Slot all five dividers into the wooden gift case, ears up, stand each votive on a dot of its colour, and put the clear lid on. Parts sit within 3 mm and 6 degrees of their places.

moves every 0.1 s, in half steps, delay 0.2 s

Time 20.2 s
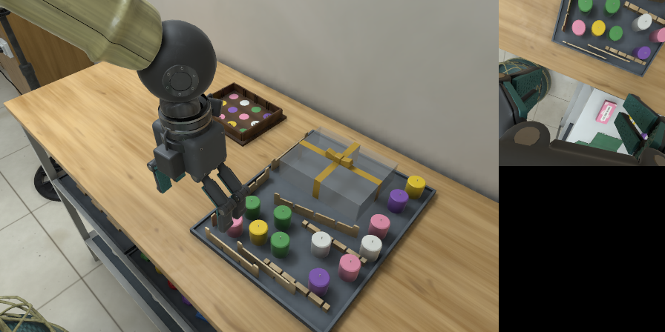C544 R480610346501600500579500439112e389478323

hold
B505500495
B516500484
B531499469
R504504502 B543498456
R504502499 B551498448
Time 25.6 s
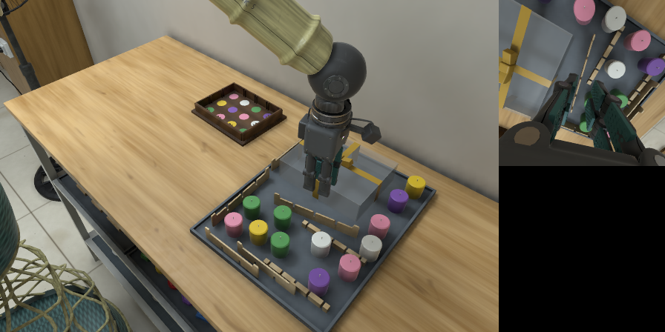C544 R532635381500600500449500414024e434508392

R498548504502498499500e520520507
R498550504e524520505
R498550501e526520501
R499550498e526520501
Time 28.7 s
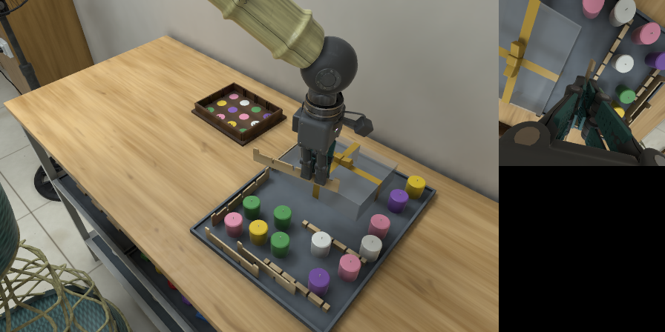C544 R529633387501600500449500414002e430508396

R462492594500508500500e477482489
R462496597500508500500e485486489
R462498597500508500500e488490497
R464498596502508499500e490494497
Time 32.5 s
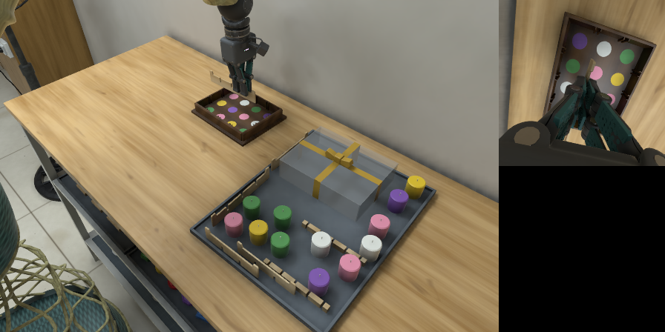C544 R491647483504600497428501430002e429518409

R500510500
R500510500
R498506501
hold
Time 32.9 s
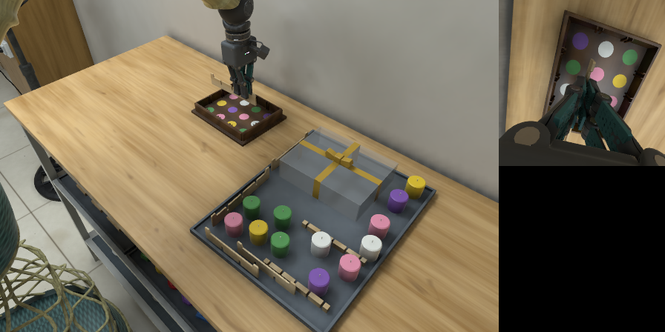C544 R492650483504600497428501430002e430520410

R497502502500500500500
R497502502
R498504501500500500500
R499504498501500502500
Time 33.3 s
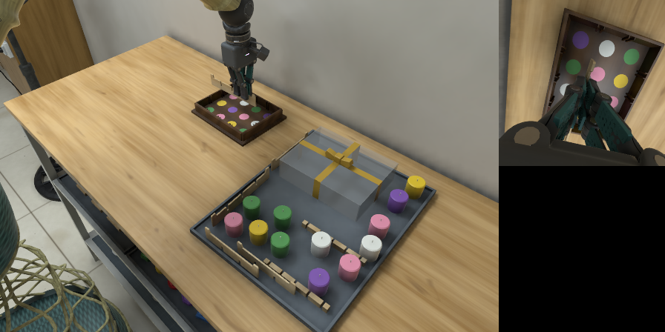C544 R491650483504600497428501430002e430520410

R499506498501500502500
R500506500501500502500
R500506500501500502500
R500508500501500502500
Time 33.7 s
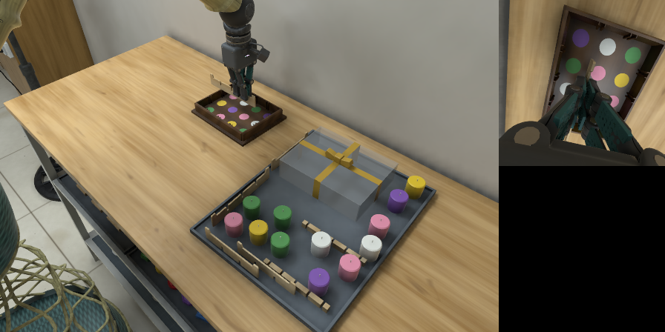C544 R491651483502600499428501430002e432520409

R500510500
R500514500500500500500
R500516500
R500516500
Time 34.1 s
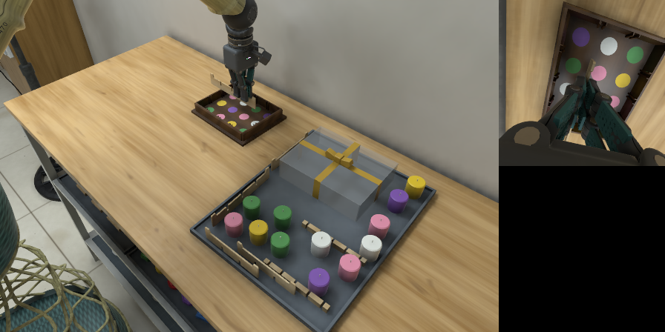C544 R492652483500600501428501430002e435520407

R498516501
R498516501
R498516501
R498516501
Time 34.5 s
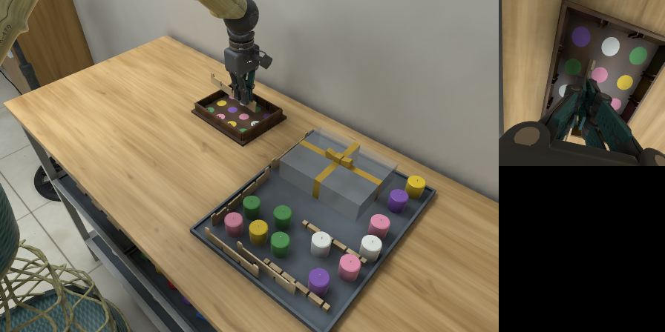C544 R492654483499600502428501430002e436521407

R498514501
R498512501
R498500501500500500500
R498500501499500498500
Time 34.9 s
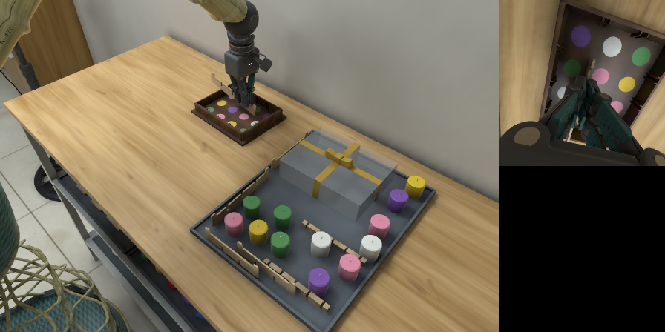C544 R492656483499600502428501430002e436522408

hold
hold
hold
hold
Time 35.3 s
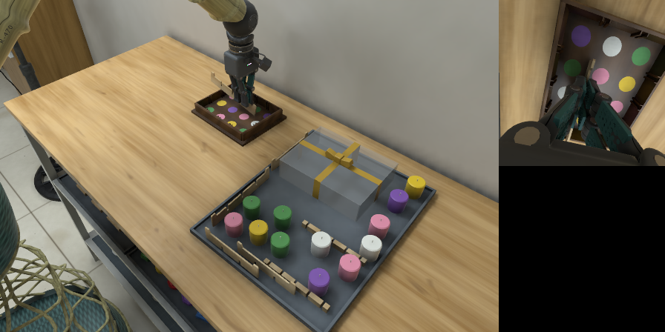C544 R492656483500600502428501430002e436522408

R500486500496500498500
R502470499495500496500
R509464491495500494500
R519470481491500491500
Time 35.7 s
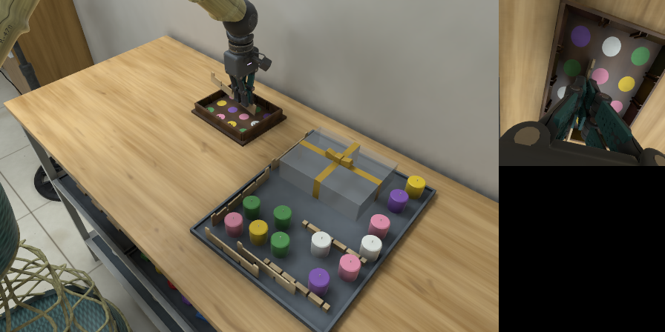C544 R492655483500600501428501430002e435522409

R527480473490500490500
R529490472491500491500e499496496
R527496473492500493500e517498485
R522498476e518498484
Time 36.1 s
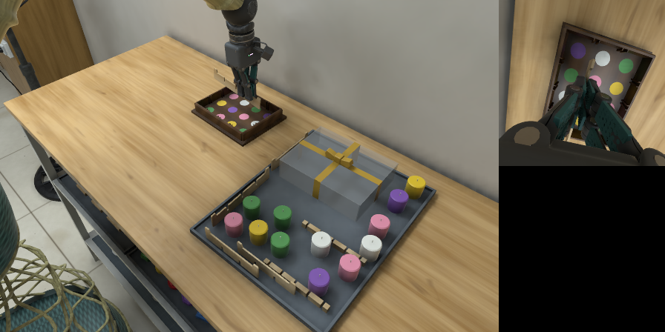C544 R495649479506600495429501430002e430519409

R511500487e510498490
Re503500498
hold
hold
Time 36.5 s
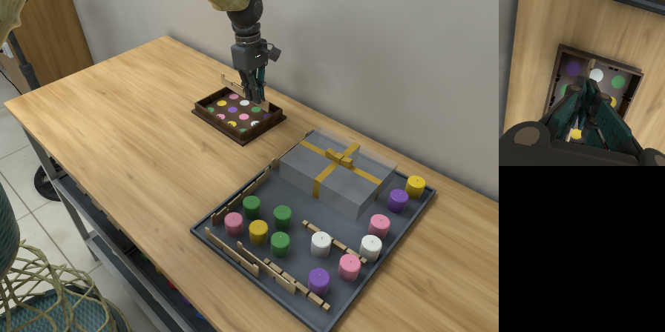C544 R500648475509599492428501430002e433518406

hold
R500504500
R500510500
R500512500
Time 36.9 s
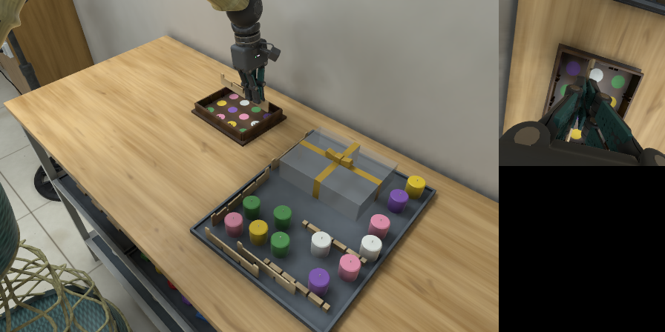C544 R500648475509599492429501430002e433518406

R500510500
R500510500
R500508500
R500506500
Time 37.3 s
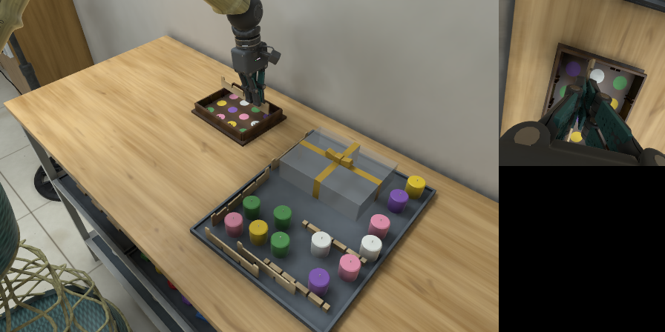C544 R500651475509599492429501430002e433520407

R499504498
R500502497
hold
R503500498
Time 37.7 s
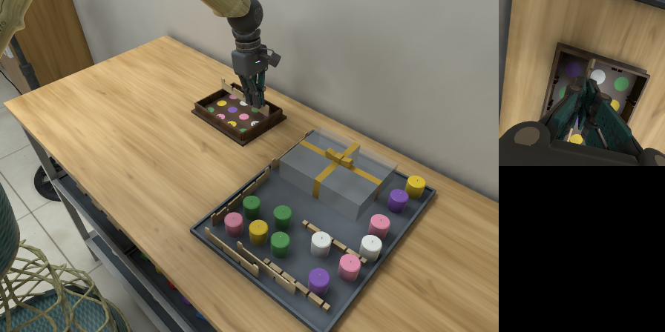C544 R500652475509599492429501430002e434520408

R503502498499500498500
R502502499498500497500
R500504500496500495500
hold
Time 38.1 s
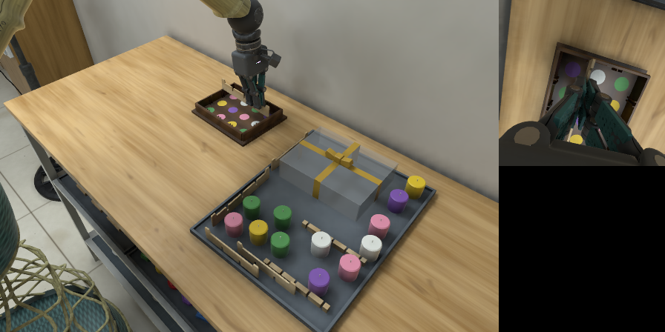C544 R500652474509599492428501430002e434520408

R500504500498500497500
R500506500
R500510500499500498500e506506501
R500512500e516506495
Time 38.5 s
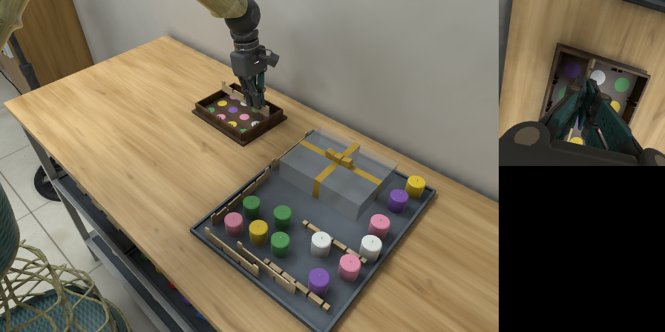C544 R500653474512599489428501430002e431521410

R500512500e518506494
R498510501500500500500e516506495
R498512501e510508500
R498512501e504506502
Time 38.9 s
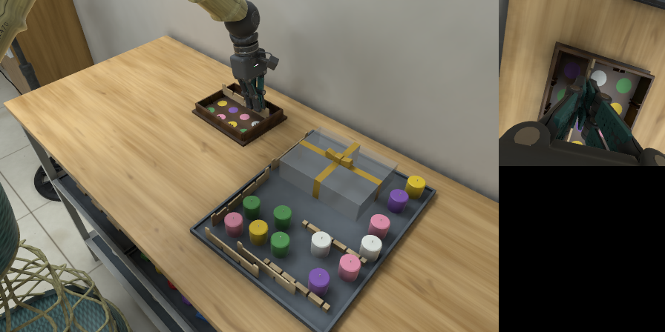C544 R500655474513599489428501430002e434522410

R500508500e502506503
R500506500e502504503
R500506500e502504503
R500506500e501504502
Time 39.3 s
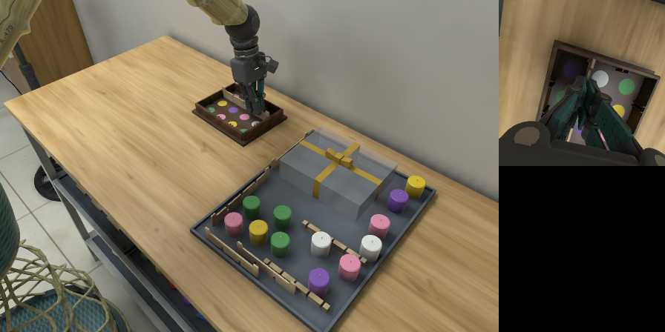C544 R500658475513599489428501430002e435523410

R498506501e501504502
Re502504503
R498508501
hold
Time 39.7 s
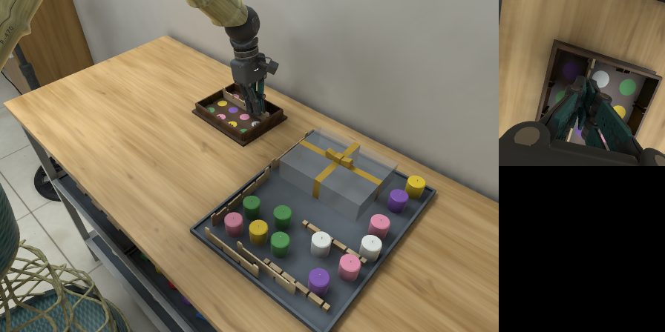C544 R500658475513599489428501430002e435524410

R500500500
hold
hold
hold
hold
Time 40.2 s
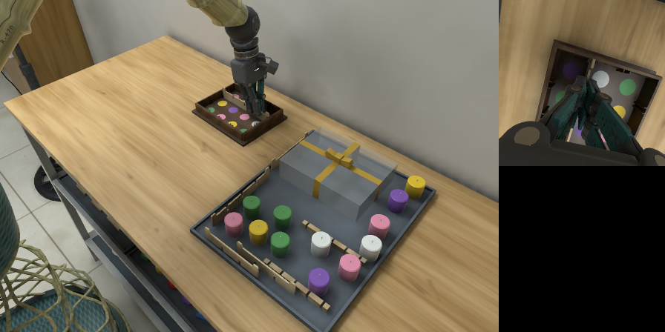C544 R500658475513599489428501430002e435524410

hold
R498500501500500500510
hold
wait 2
R499494498
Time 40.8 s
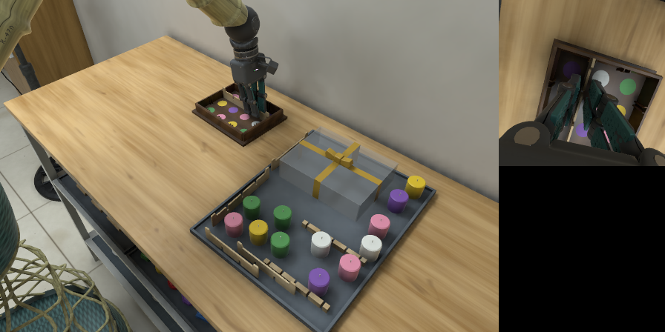C544 R500658475513599489428501430016e435524410

R499474498
R500450497500498500520
R499432491500490500500
R499428481500482503500
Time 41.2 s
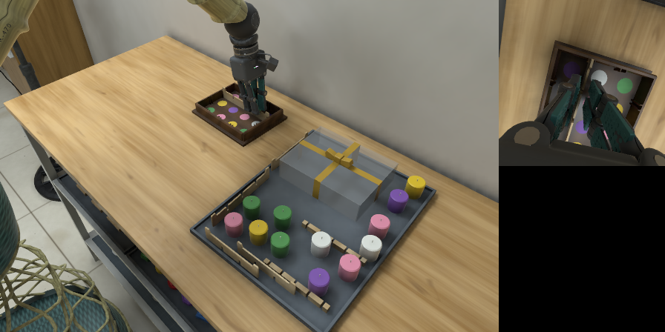C544 R500655475513599489429501430016e434523410

R500438473498474504500
R501452464498468504500e517462438
R498464457499464506500e522464432
R499470454501464504500e520466433
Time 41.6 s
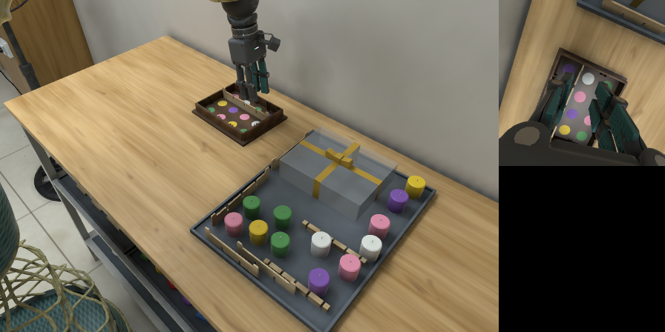C544 R500641470513599490441500419036e433513401

R498476450501464504500
R498482447499464506500
R497488445499466506500
R497492445498466504500
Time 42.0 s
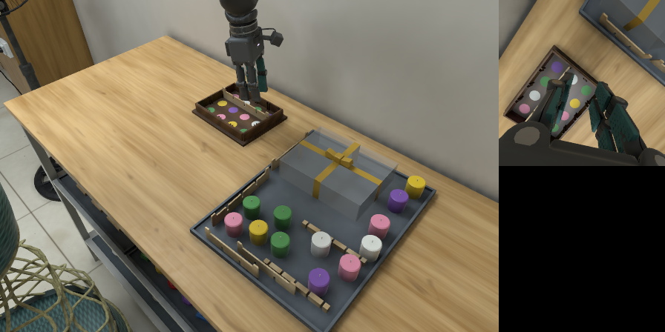C544 R500634459512599494465499406036e437506386

R499492444498464504500
R499494444499464506500
R498498442499464506500
R498500442499464506500e530496426
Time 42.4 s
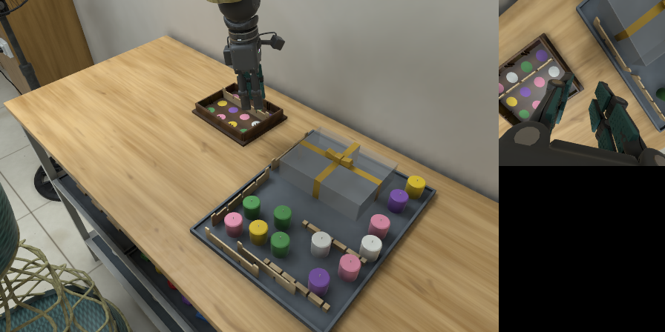C544 R499633447510599496492497400036e442501372

R497500445499466506500e532500425
R497500445499466506500e527502426
R496500444500464503500e524502428
R496500444500464503500
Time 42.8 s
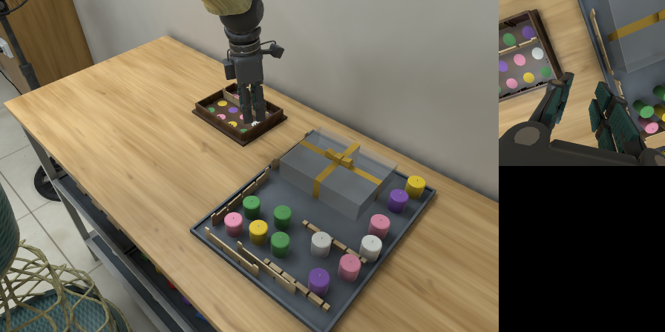C544 R499633434507600499519497402036e449500355

R499502444499466506500
R499508444499466506500
R497510445498464504500
R497510445498464504500
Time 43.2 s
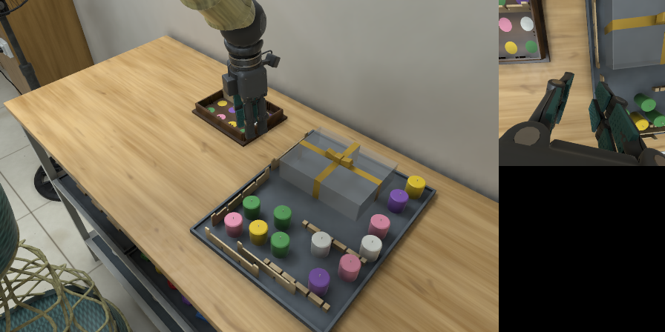C544 R499633422505600500545498411036e454501339

R497516445499464506500e526524431
R498524447499466506500e527528436
R498538450500472503500e525528450
R498546457500478503500
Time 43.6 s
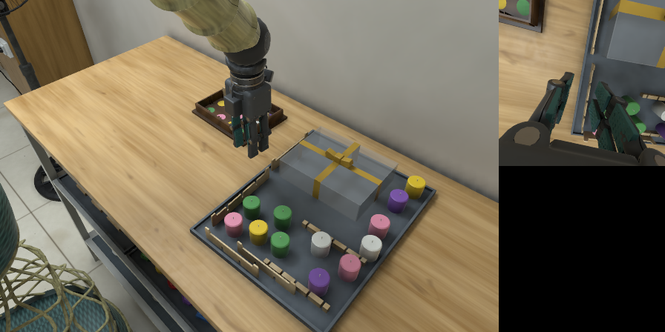C544 R498636410501600501568499426036e459505324

R497546472
R498538487
R498522497499500498500
hold
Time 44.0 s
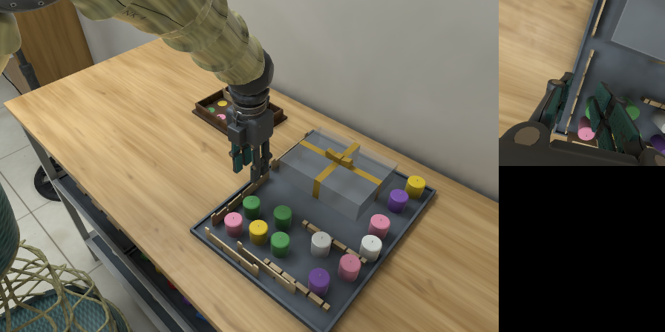C544 R498646402500600500577501436036e464511316

hold
hold
R500516500500500500488
R498530501
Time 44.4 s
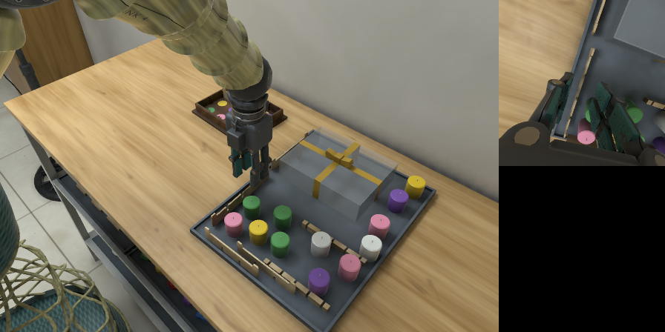C544 R498648401500600500577500436036e465511318

R498538501
R497538500e518516514
R497532500e515516511
R500522500
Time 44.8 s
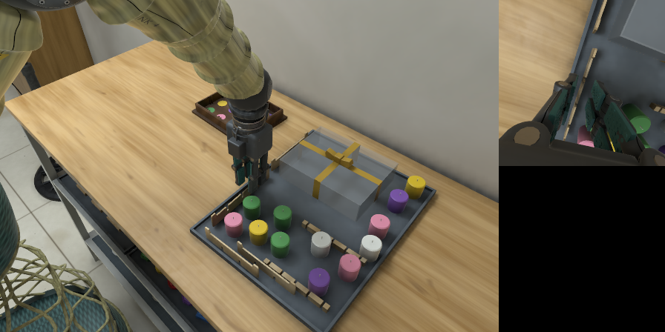C544 R498654401500600500577500436024e466512321

hold
R498502501
R498500501500502500476
R500500500
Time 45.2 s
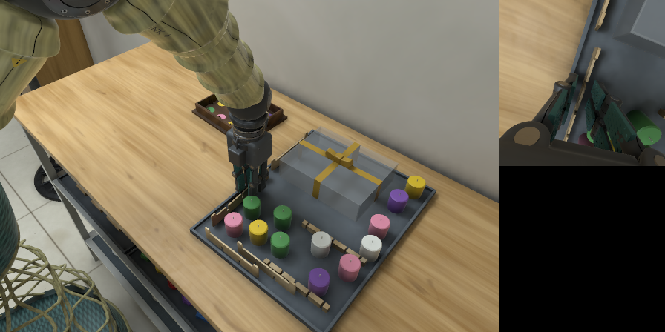C544 R498659401500600500577500436024e469515323

hold
hold
hold
hold
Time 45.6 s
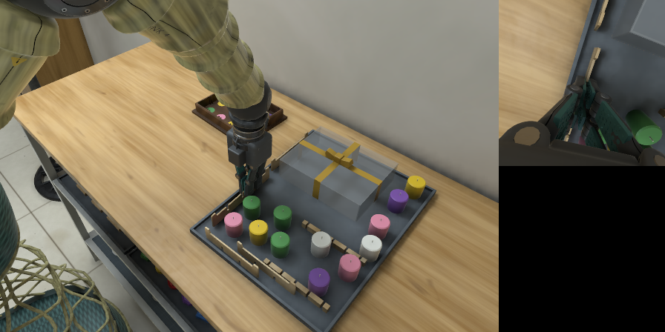C544 R498659401500600500576500435002e469515323

R500476500
R500450500
R498426501
R498414504500498500500e471476457
R496418515500494500500e476480468
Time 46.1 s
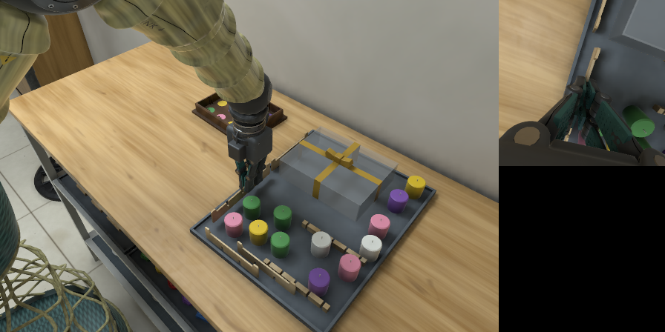C544 R498653401500600500576500435002e467513320

R493432528498490501500e485486489
R489450545498480501500
R485466558498470501500
R484478563498466501500
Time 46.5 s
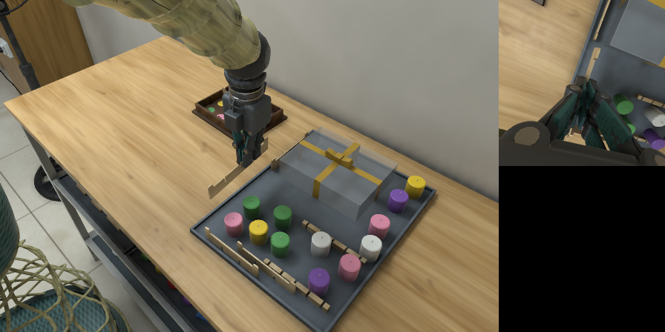C544 R497636404500600500579500439002e461508314

R484486563500464500500
R484490563500464500500e517514537
R484494563500466500500e518518539
R486496565500466500500e516516543
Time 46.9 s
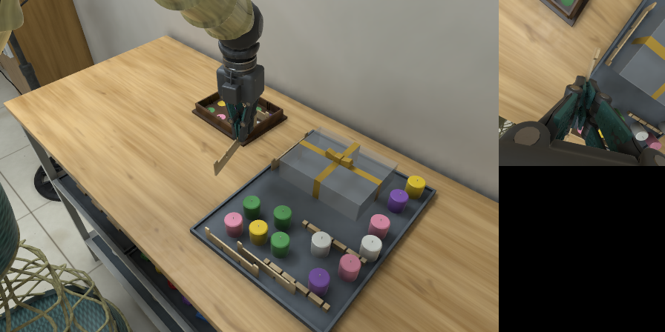C544 R494630417500600499592499460002e463509321

R484498563500464500500e516516545
R483498565500464500500e516516545
R484500563500464500500
R484502563500464500500
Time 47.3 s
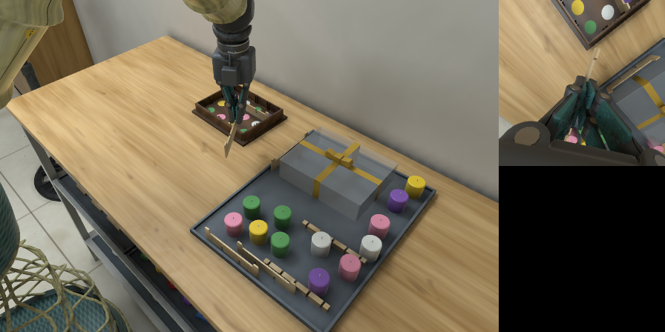C544 R490629431501600498599499486002e466512331

R484500566500466500500
R483500565500466500500
R483502565500464500500e511524546
R484504563500464500500e511526546
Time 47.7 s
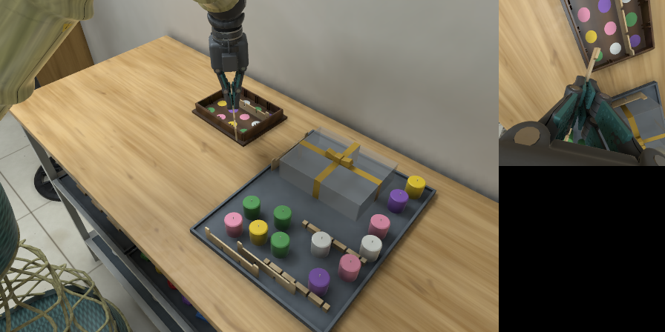C544 R487629446501600497599499513002e469516343

R486506562500466500500e509524550
R484510563500466500500e508526551
R484514563500464500500e508528551
R485522558500464500500e508530551
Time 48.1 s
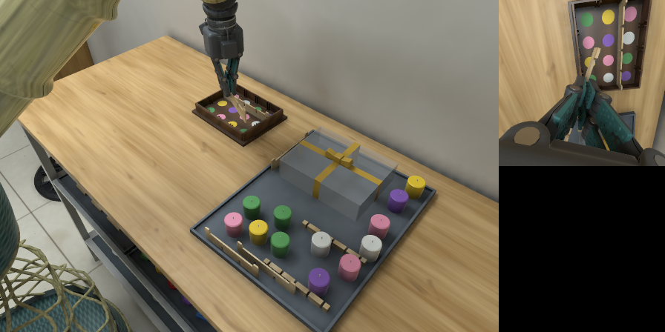C544 R483630460502600497592500539002e471521354

R486530555500466500500e508532551
R486542552502472499500e508536551
R489552543502480499500e507538547
R492552526500488500500e506532535
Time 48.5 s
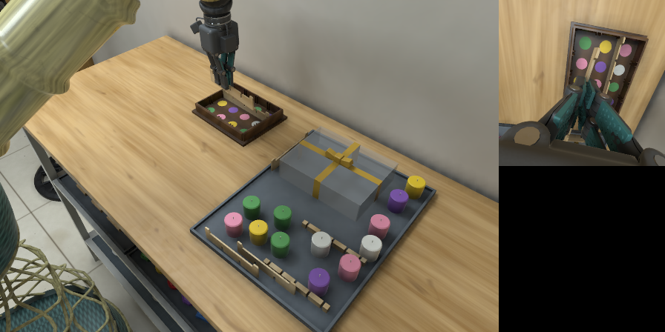C544 R480635473503600496578500562002e472528366

R497542512e505522521
R498522504
hold
R499500498
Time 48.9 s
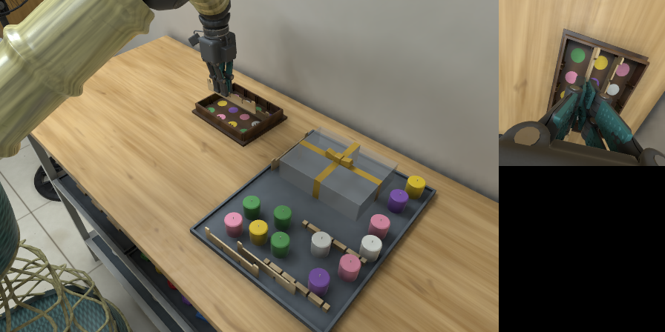C544 R479646479503600496571500570002e474535374

hold
R500502500
R502504499
R503508500
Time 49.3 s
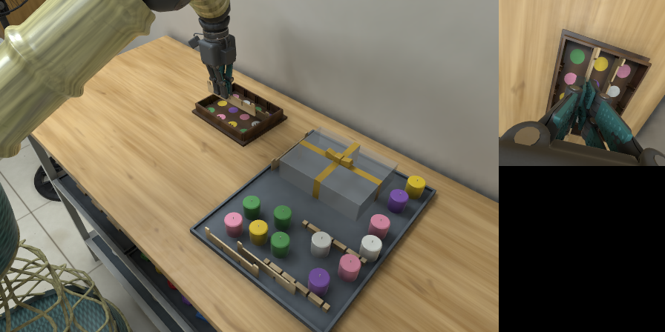C544 R478647479503600497571500570002e474535374

R504510499
R503510498
R502510499
R500510500
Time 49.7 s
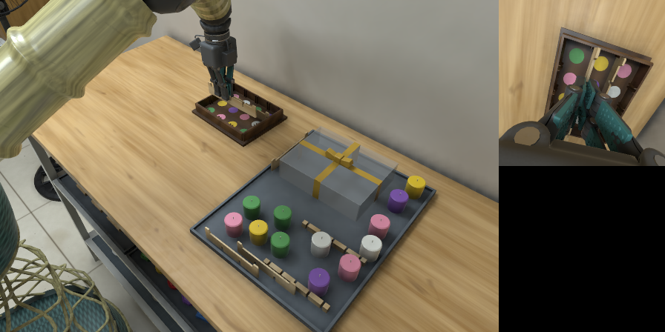C544 R479648479503600497571500570002e474536374

R498508501
R498506501
R498504501
R498502501
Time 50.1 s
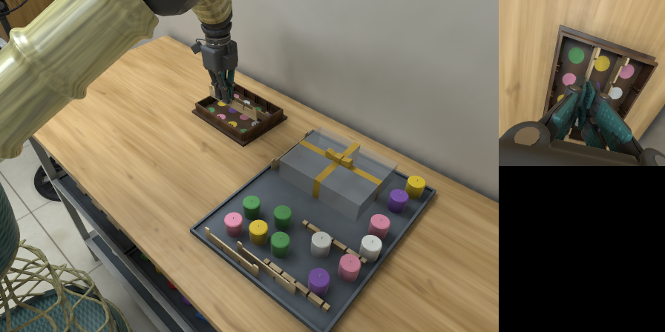C544 R479650479503600497572500570002e474537375

R497500502
R497500502
R498500501501502502500
R500502500502502503500
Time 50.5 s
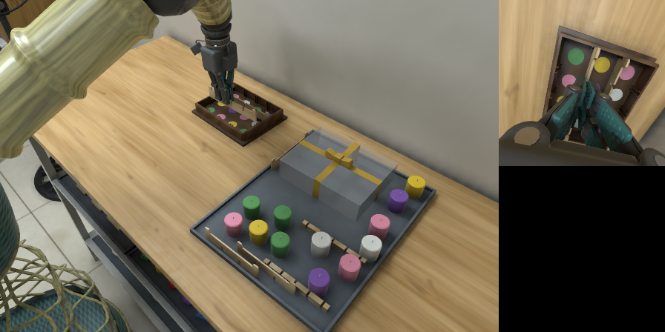C544 R479651479503600497572500570002e474537376

R500504500502500503500
R500504500502500503500
R500504500502500503500
R500506500504500502500
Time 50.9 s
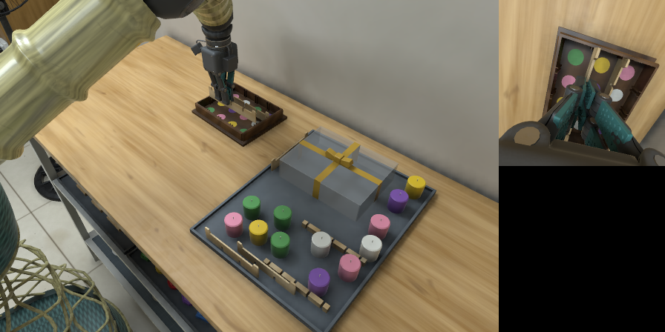C544 R479652479502600498572500569002e475538375

R500508500
R500510500501500502500
R500510500
R500512500
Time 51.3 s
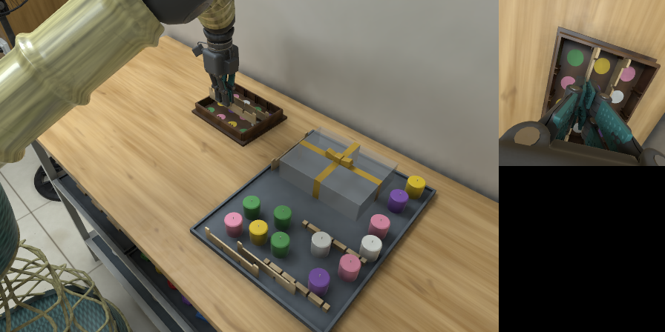C544 R479653479500600500572500569002e476539374

R500512500
R500510500
R500508500
R500506500
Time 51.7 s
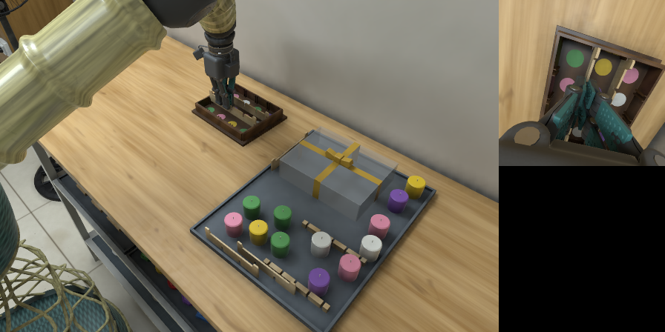C544 R479655479499600500572500570002e477540374

R500506500
R500506500
R500506500
R498504501e504508499
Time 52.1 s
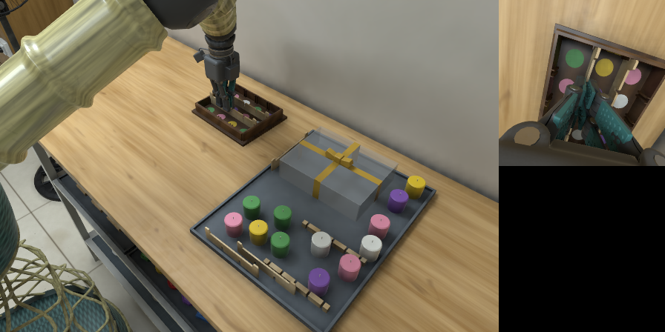C544 R479657479499600500572500569002e477541375

hold
hold
R500502500501500502510
hold
